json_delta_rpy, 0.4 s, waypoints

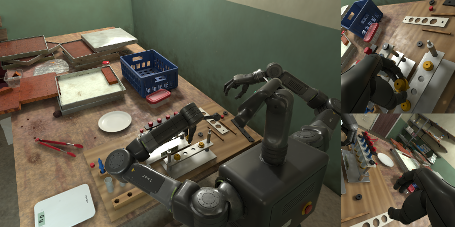R 501 -293 270, 23 25 -94, 63 70 34, 40, tips 14 20 124, 24 75 126, 6 75 125, -10 40 66, -21 39 59. L 435 16 185, -7 4 -100, -88 47 8, 27, tips 15 -25 124, 23 -68 125, 6 -67 125, -10 -42 57, -22 -41 52. Base. Camera -122 467 886, 66 -42 -62, -53 -85 1

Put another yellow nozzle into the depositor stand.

{"right": {"position": {"x": 0.0, "y": 0.4, "z": 0.2}, "thumb": {"thumb_x": 0.1, "thumb_y": -0.2, "thumb_z": 0.0}, "index": {"index_x": 0.0, "index_y": -0.8, "index_z": -0.1}, "middle": {"middle_x": 0.0, "middle_y": 0.0, "middle_z": -0.1}, "ring": {"ring_x": 0.0, "ring_y": -0.1, "ring_z": 0.0}, "little": {"little_x": 0.2, "little_y": 0.0, "little_z": 0.0}}, "left": {"position": {"x": 4.6, "y": -36.1, "z": -59.1}, "rotation": {"roll": -0.3, "pitch": -0.2, "yaw": -3.9}, "grip": 0.12, "thumb": {"thumb_x": 1.1, "thumb_y": -9.6, "thumb_z": -2.4}, "index": {"index_x": -0.9, "index_y": 5.5, "index_z": -1.5}, "middle": {"middle_x": 0.0, "middle_y": 5.0, "middle_z": -2.0}, "ring": {"ring_x": -1.0, "ring_y": -0.6, "ring_z": -0.6}, "little": {"little_x": 0.0, "little_y": -1.0, "little_z": -1.1}}, "base": {"forward": 0.0, "left": -0.1, "turn_left": 0.0}}
